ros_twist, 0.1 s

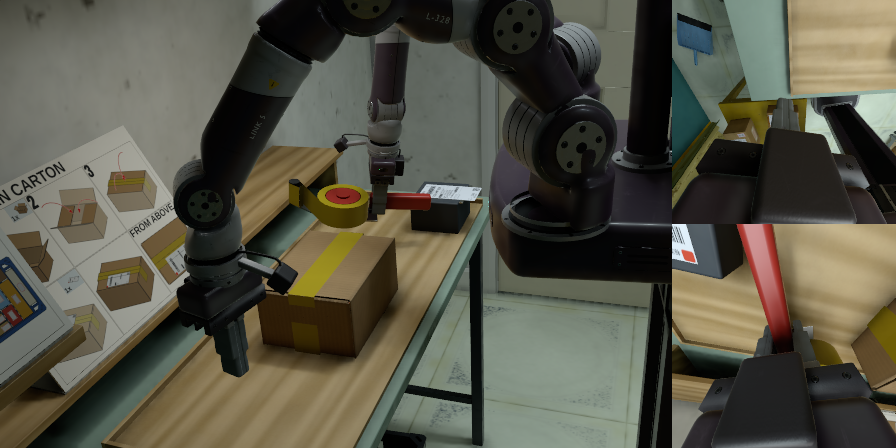R 427 -374 105, 16 -6 -99, -26 96 -10, 26. L 432 380 223, -1 0 -100, -36 -93 1, 0. Base. Camera 69 1061 740, 28 -87 -41, -96 -26 -9

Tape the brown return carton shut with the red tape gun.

right_twist: {linear: {x: -0.107, y: -0.055, z: -0.065}, angular: {x: 0.25, y: 0.40, z: -0.98}}
right_gripper: {position: 0.016}
left_twist: {linear: {x: -0.004, y: -0.003, z: 0.003}, angular: {x: 0.00, y: 0.00, z: 0.00}}
left_gripper: {position: 0.000}
cmd_vel: {linear: {x: 0.000, y: 0.000}, angular: {z: 0.00}}
